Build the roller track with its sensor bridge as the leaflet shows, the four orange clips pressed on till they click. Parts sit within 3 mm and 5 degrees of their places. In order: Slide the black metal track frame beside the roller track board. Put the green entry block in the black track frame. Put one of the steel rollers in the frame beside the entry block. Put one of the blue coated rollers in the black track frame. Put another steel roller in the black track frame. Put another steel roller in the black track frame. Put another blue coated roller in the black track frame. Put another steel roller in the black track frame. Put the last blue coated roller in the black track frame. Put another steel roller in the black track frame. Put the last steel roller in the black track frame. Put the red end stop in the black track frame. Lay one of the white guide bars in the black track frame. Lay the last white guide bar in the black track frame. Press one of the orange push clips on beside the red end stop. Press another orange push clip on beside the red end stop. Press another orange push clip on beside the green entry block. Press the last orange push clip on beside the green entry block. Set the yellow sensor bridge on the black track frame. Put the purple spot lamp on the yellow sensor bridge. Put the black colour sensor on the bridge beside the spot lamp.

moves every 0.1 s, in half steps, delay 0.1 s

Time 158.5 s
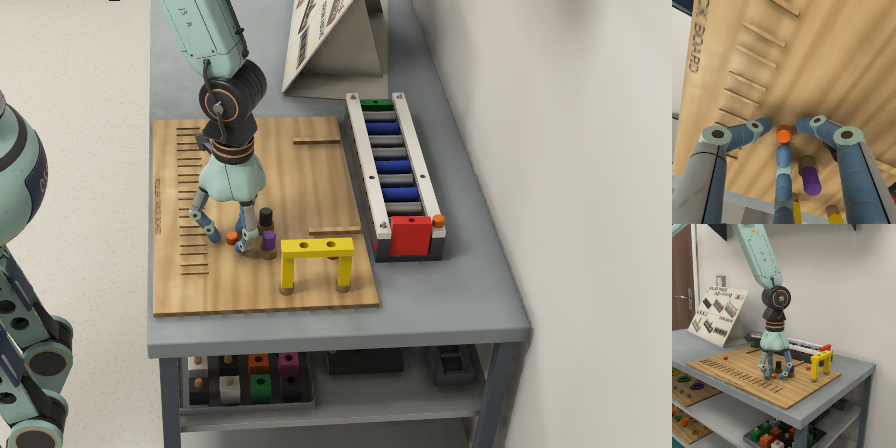C539 R475767572500600501600500506033t500475646i521512647m479512647e433629586

Rt500512500i489494500
Rt500502499i496498498m504498498
Rt500508495i488493493m512493493
Rt500516491i479488486m521488486
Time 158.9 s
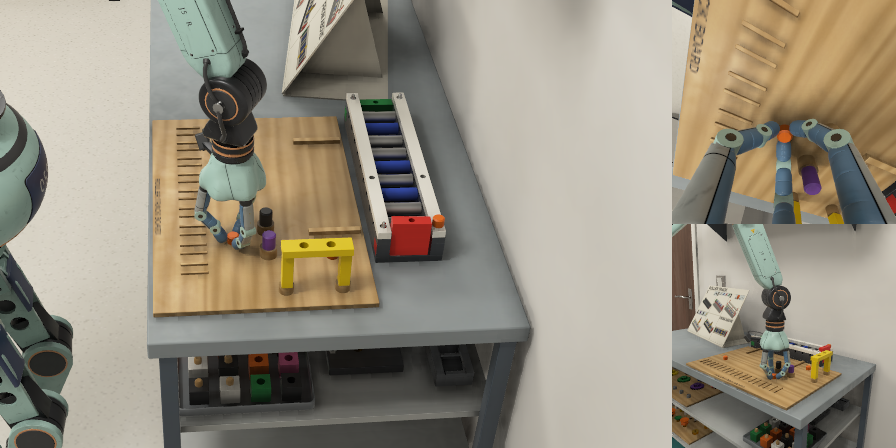C539 R475767572500600501600500506016t500485646i514508647m486508647e433629586

Rt500521489i475486483m525486483
hold
Rt500518490
hold
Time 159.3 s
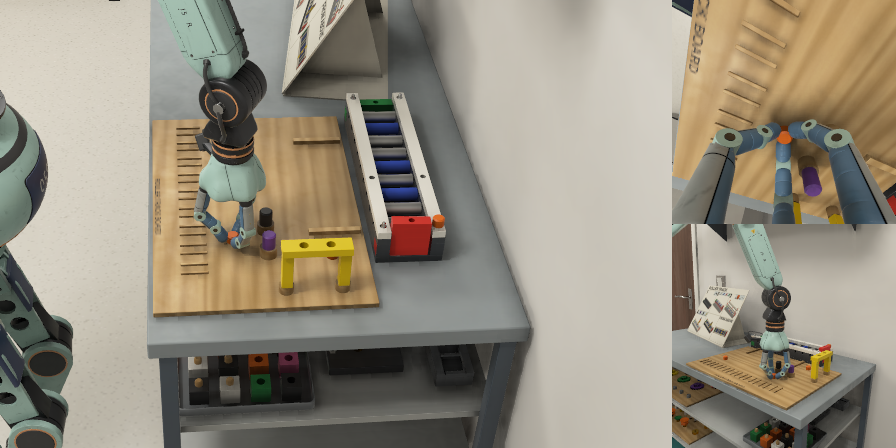C539 R475767572500600501600500506012t500487645i512507645m487506645e433629586

Ri476486483
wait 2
R500482500
R504462500
R520440499
R539424500500502500500
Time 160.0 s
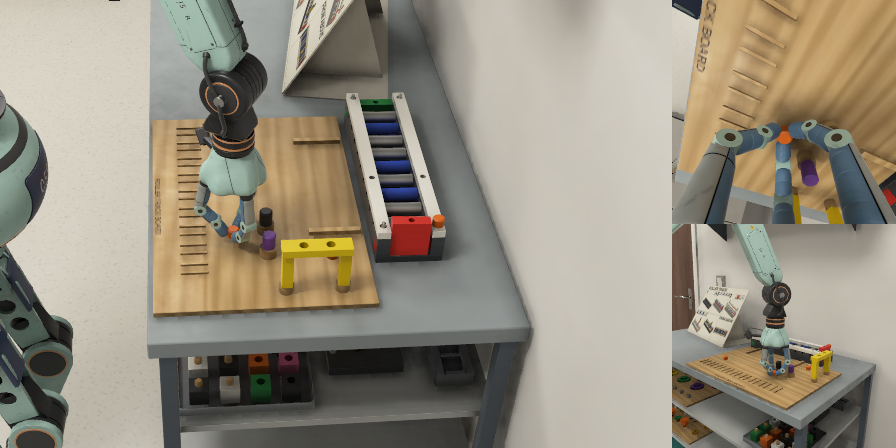C539 R476762572500600501600500506012t500487645i512507645m487506645e429625587

R567428499500504500500
R594442497500506500500
R617462497500508500500i477485484m525488484
R630478498500508500500
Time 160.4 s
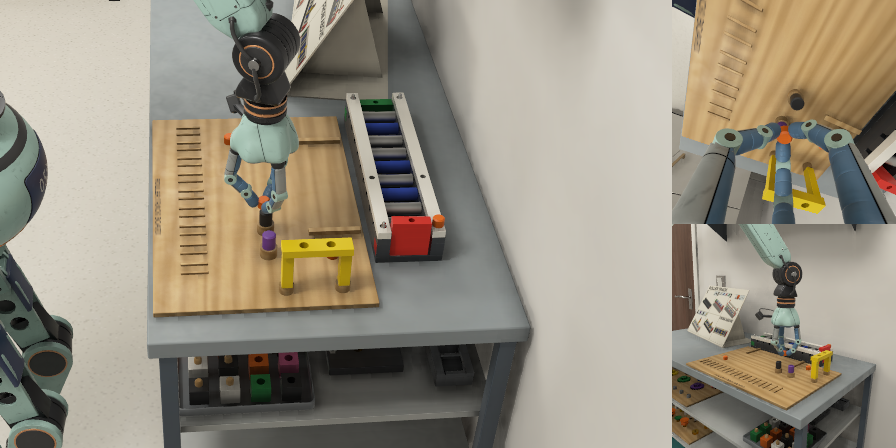C539 R492747571500600501600500503012t500487645i512507645m487506645e431627588

R634490498500508500500
R626496497501508498500
R608504498499506497500
R587514498499504497500i475486483
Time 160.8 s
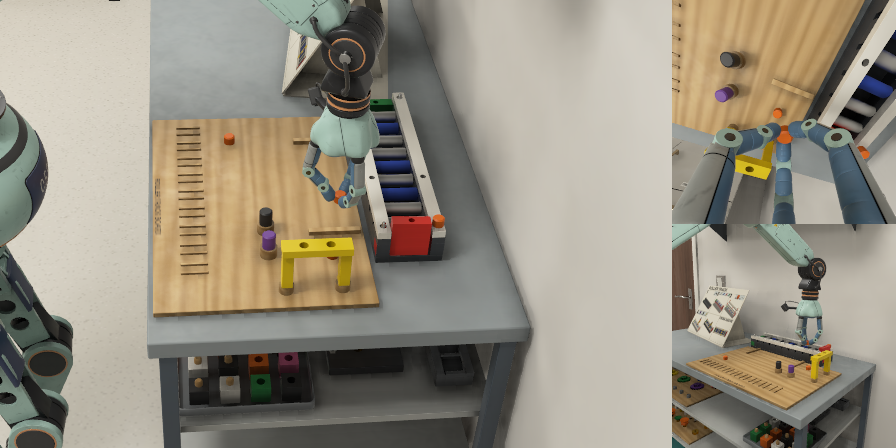C539 R517745571499600501600501497011t500487645i513507646m488507645e443640588

R555522498
R529524499501502498500
R512516498
hold
